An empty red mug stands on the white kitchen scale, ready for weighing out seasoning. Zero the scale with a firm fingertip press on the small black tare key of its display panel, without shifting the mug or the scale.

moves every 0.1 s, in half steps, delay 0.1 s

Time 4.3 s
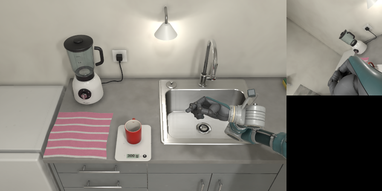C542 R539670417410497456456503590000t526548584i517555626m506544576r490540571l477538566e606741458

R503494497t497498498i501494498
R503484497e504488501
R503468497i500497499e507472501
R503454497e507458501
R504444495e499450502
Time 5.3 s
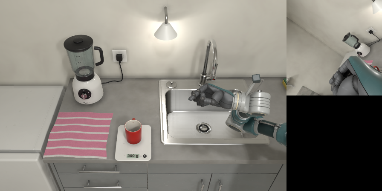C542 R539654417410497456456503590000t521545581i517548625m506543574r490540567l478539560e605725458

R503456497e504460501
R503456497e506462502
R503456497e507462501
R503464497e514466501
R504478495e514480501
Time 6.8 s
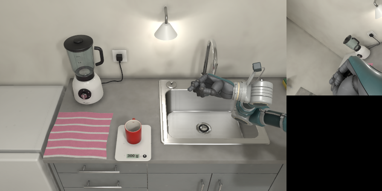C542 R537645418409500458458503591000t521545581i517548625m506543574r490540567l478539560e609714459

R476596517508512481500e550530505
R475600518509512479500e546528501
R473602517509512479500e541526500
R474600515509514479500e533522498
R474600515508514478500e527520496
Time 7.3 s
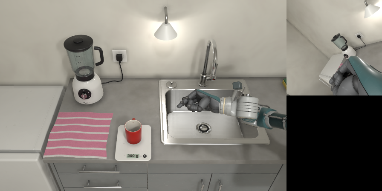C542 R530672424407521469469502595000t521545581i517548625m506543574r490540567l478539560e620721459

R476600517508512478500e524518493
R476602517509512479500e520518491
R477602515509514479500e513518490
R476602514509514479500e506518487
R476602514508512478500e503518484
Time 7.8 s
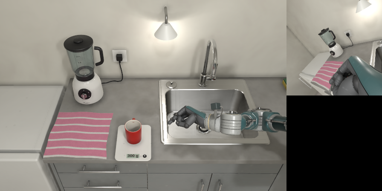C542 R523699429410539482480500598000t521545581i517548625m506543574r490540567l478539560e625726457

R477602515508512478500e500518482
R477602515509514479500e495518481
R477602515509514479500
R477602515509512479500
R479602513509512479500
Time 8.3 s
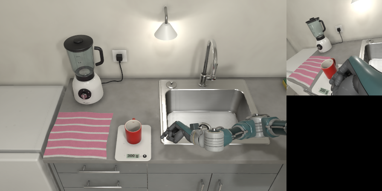C542 R516727434418557496491495599000t521545581i517548625m506543574r490540567l478539560e625731452

R480594512508512481500e480516474
R482580509507510482500e479510478
R486562507506508487500e482506480
R493546505503506490500e487506484
R497524500502504494500
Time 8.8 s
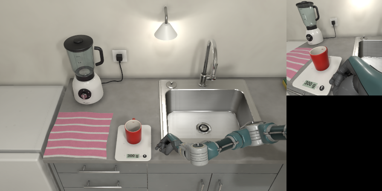C542 R511750438428569507499489599000t521545581i517548625m506543574r490540567l478539560e621735445

R500506500
hold
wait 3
R503498497
R504496495
hold
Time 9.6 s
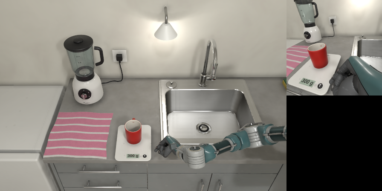C542 R511753439430571509500488599000t521545581i517548625m506543574r490540567l478539560e620736444

hold
hold
R484504500
R465510502
R451518503
R451524503
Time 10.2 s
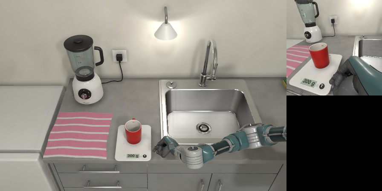C542 R508754439430571509500488599000t521545581i517548625m506543574r490540567l478539560e617736442

R462530502
R476530501
R490528500
R498522499
R504520498
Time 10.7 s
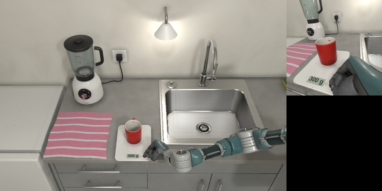C542 R498761440430571509500488599000t521545581i517548625m506543574r490540567l478539560e612737437

R503514497e500498503
R503512497i500499500
hold
Ri500501500
R503510497i500501500
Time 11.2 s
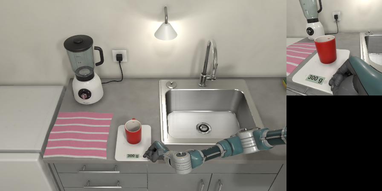C542 R498763440429570509500487599000t521544580i517547624m506543574r490540567l478539560e612737437

R503506497
R504488495i500501500
R508464494
R516434490499500502500i499501500
R529416487500500503500i500501500
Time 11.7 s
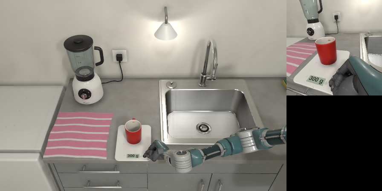C542 R499761439430571509500488599000t521544580i518546624m506543574r490540567l478539560e612737438

R546408478501500506500e514488527
R560410471501500508500e521490528
R567424469502500510500i500501500e527496524
R565442468502500507500e526502516
R556458473502500507500e522502511
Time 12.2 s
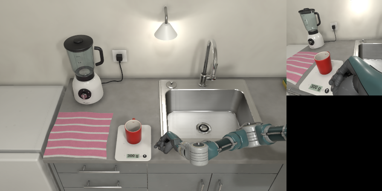C542 R512739434426566509501487599000t521544580i518545624m506543574r490540566l478539560e616735444

R542472477i499503501e518502507
R524486486
R509494495i499502501
hold
Ri500501500
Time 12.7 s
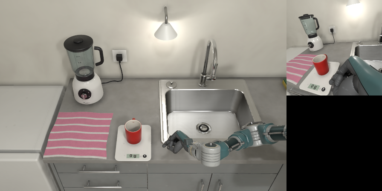C542 R519734430424565509501487599000t521544580i517547624m506543574r490540566l478539560e620735445

Ri500501500
hold
hold
hold
hold
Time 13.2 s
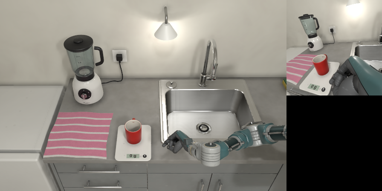C542 R519734430424565509501487599000t521544580i517548624m506543574r490540566l478539560e620735445

hold
hold
hold
hold
hold
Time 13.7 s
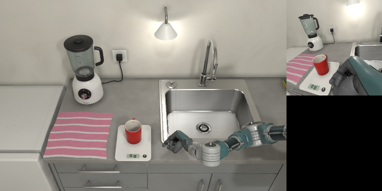C542 R519734430424565509501487599000t521544580i517548624m506543574r490540566l478539560e620735445

done
